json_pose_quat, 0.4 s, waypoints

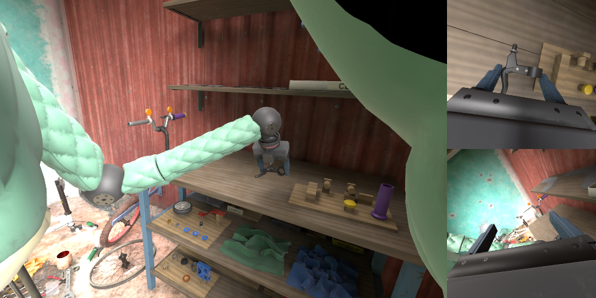R 740 -55 1305, 3 100 -7, 94 -5 -33, 110. L 804 49 895, 46 2 -89, 24 -96 10, 78. Base. Camera 153 -271 1183, 72 63 -29, 66 -75 3
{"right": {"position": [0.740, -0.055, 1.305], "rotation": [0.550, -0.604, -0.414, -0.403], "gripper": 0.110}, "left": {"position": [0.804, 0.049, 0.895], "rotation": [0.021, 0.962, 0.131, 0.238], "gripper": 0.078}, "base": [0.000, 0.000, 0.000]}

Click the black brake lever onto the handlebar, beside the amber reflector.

{"left": {"position": [0.756, 0.189, 0.901], "rotation": [0.127, 0.963, 0.158, 0.176], "gripper": 0.069}}
